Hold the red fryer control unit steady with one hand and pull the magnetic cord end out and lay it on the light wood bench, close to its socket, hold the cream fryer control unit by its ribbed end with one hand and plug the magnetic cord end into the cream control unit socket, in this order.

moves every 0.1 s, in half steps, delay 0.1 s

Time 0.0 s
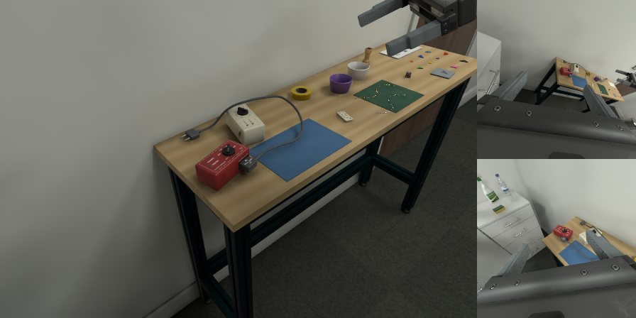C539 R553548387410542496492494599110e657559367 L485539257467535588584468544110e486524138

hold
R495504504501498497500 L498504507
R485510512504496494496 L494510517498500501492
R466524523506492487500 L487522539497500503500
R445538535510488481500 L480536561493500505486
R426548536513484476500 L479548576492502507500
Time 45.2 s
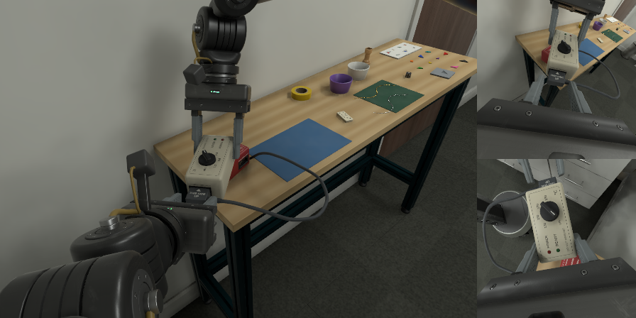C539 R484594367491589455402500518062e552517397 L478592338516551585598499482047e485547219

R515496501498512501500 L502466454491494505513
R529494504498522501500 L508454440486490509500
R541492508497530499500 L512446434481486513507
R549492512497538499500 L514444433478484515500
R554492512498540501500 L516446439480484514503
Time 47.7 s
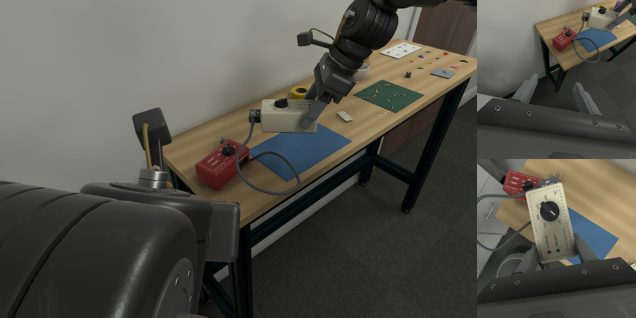C539 R529597403455589508519501598062e620537398 L481575316496568573599510496070e479524204

R489518545500540500500
R482518543500540500500
R472520540501538502500
R465522538501538502500
R456524536501540502500
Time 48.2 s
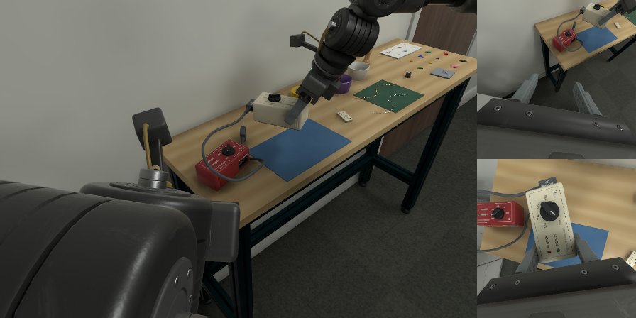C539 R525602413460589521548501588062e614535400 L481575316496568573599510497070e479524204

R446526533502542499500
R436528528502540499500
R427528527503540501500
R427530523501536502500
R435530515501532502500
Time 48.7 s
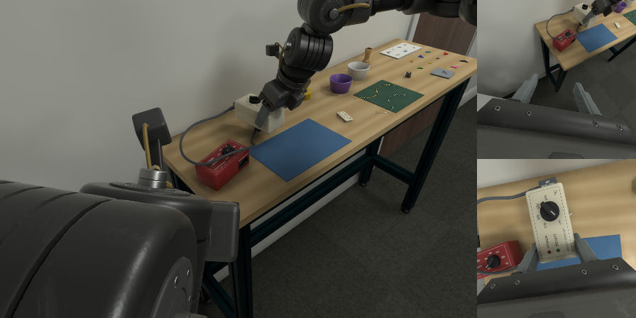C539 R509610422471589534577500564062e588533405 L481575316496568573599510497070e479524204

R452524509500522500500
R472514504502512499500
R490504502
R497498499503502501500
hold
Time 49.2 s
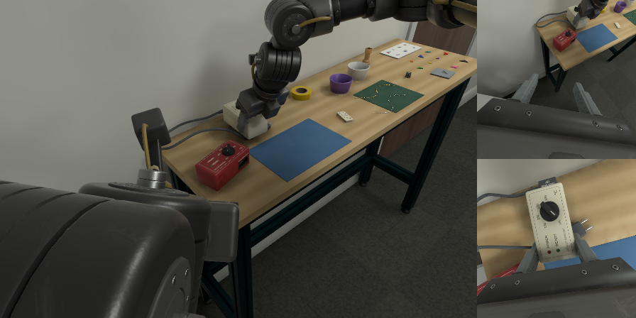C539 R502614424476590537583500555062e577533404 L481575316496568573599510496070e479524204

hold
R501498497503500501500
hold
R502496499
R500496500501500502500
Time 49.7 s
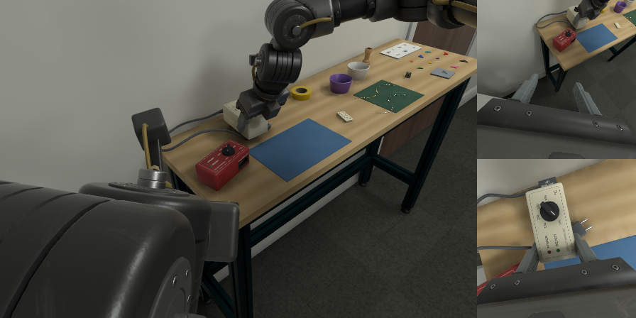C539 R502614423475589538584500555062e577533404 L481575316496568573599510496070e479524204

hold
hold
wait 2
R512494498503504501500
R523492500503506501500
R545488500501512502500
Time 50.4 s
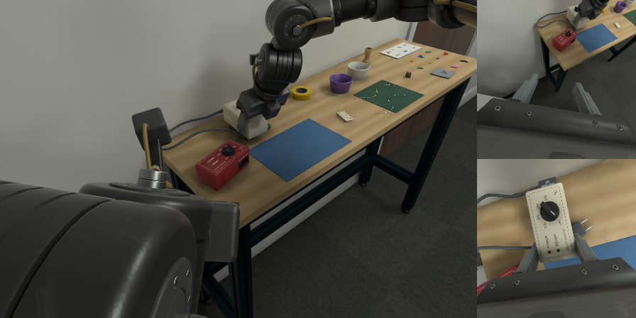C539 R503614423475589538584500554062e577533404 L481575316496568573599510496070e479524204

R562486500500516500500
R578486497500520500500
R585486494500522500500
R592490494500524500500
R593492491500524500500
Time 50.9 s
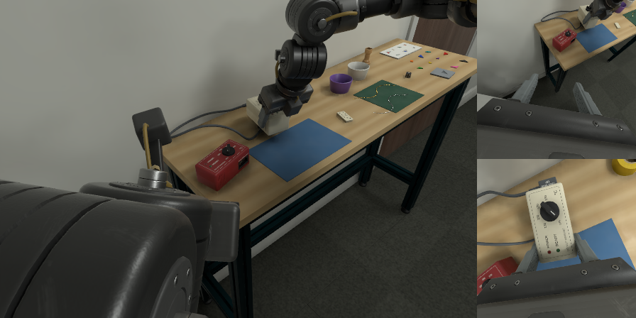C539 R518612423481589541591500542062e588533405 L481575316496568573599510496070e479524204

R588494491502524499500
R580494492502522499500e556506494
R562494494500516500500
R539494496500510500500
R521496499
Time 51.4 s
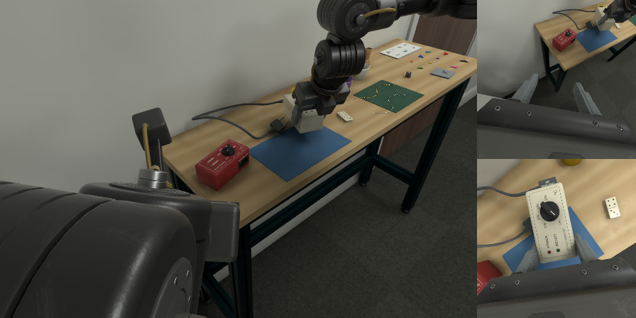C539 R538610421489589544597500524062e602534403 L481575316496568573599510496070e479524204

R510498498502502499500
hold
hold
hold
R485496499503496501500
R468494501503490501500
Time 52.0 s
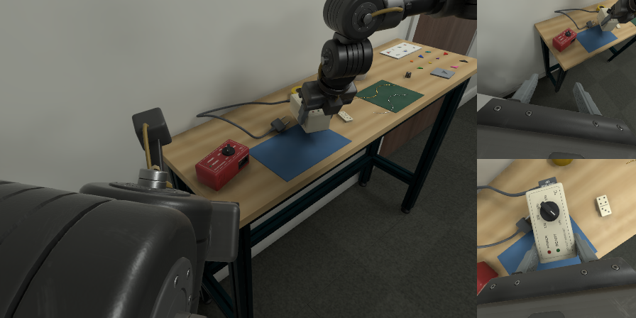C539 R541610421490589544598500522062e604534403 L481575316496568573599510496070e479524204

R441494503502482499500
R420492504500476500500
R406492505501472502500
R402494506503470501500
R401496509503472501500
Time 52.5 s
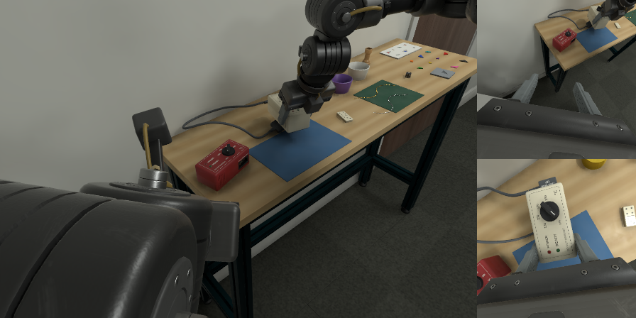C539 R526610422484589542593500537062e595533404 L481575316496568573599510497070e479524204

R400500513501474502500
R407506515501476502500
R419512513503480501500
R439518508503486501500
R461520504503490501500
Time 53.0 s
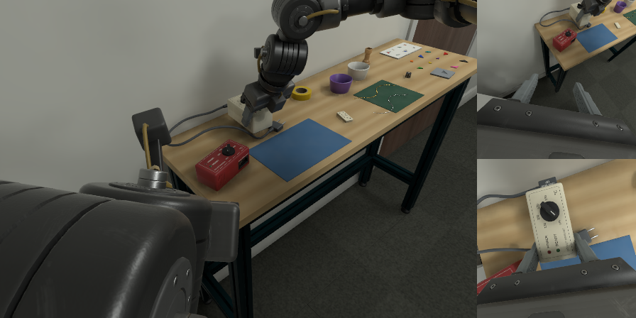C539 R503611426475589537583500556062e579533404 L481575316496568573599510497070e479524204

R481516501
R494510500
R500504500
R502502499501500502500
hold
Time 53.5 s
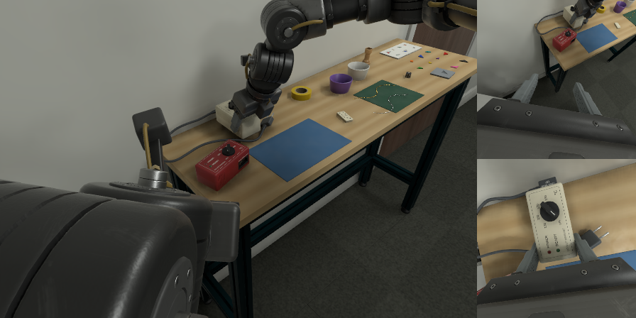C539 R498616426473589537580499560062e574534404 L481575316496568573599510496070e479524204

hold
hold
R505496502
R509496507
R517494511
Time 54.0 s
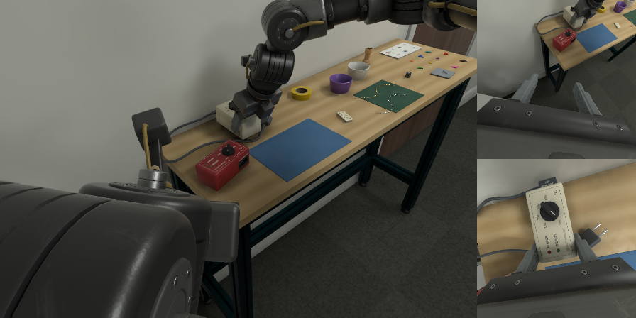C539 R498616426473589537580500560062e575534404 L481575316496568573599510496070e479524204

R520494514
R518494513
R512496510
R507496506
hold
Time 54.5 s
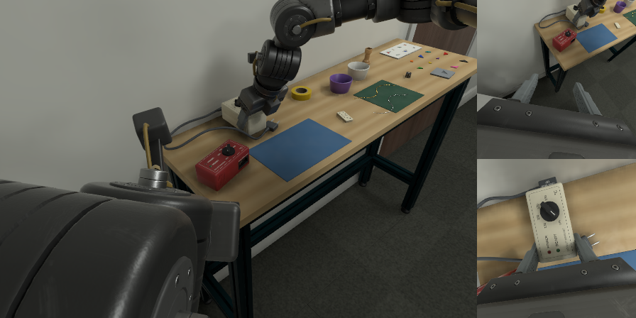C539 R502615430473589537580500560062e579534404 L481575316496568573599510496070e479524204

hold
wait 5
R499496498
R496498495
R493498494
R491500493
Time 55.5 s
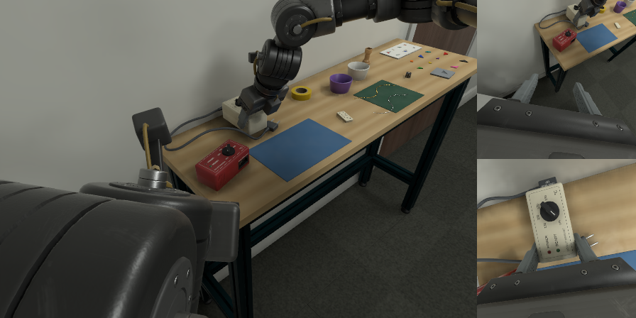C539 R502615429473589537580500560062e578534404 L481575316496568573599510496070e479524204

R491502493
R491502493501498502500
R491502493
R491502493
R490504491
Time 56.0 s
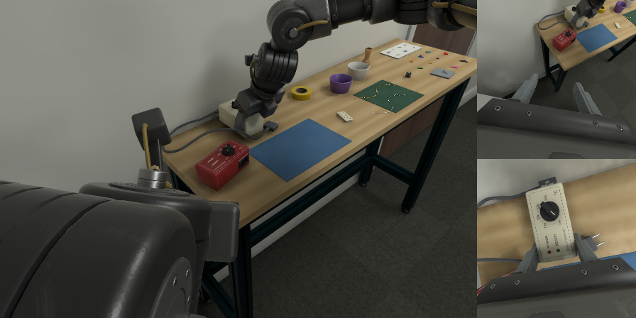C539 R500616428472589536580500560062e577534404 L481575316496568573599510496070e479524204

R491504493
R493506494
R496506495
R499506496
R499502498
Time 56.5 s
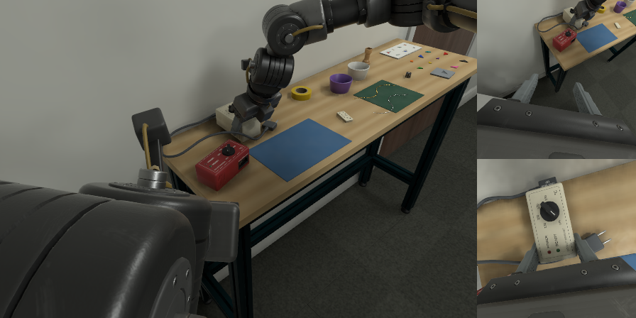C539 R498619427472589536580500561062e574535404 L481575316496568573599510496070e479524204

hold
hold
R500502500500500500520
hold
hold
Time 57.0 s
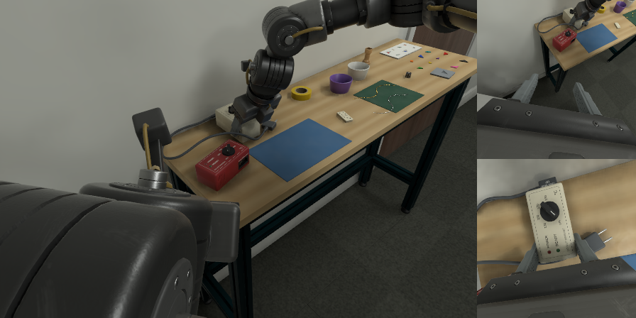C539 R497619426472589536580500561066e574535404 L481575316496568573599510496070e479524204

hold
R501496497
R504488494
R507478491
R513460484
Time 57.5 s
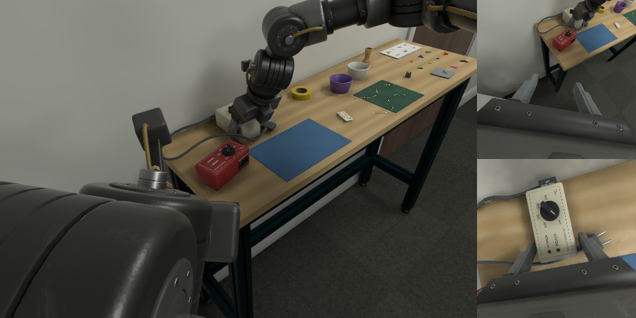C539 R498618426472589536580500561082e574535404 L481575316496568573599510496070e479524204

R519444476503500501500
R527428464506500504500
R535420455509500507500
R537414450512500508500
R536420453512500508500
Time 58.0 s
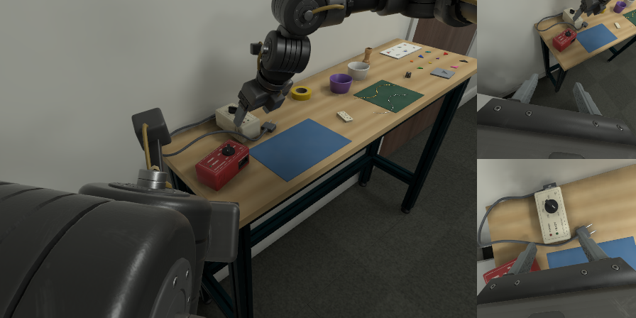C539 R504602418469586540580500561082e584532405 L481575316496568573599510496070e479524204

R526444467508500505500
R513472482505500502500
R505488492
R502490493501500502500
R504488492501500502500
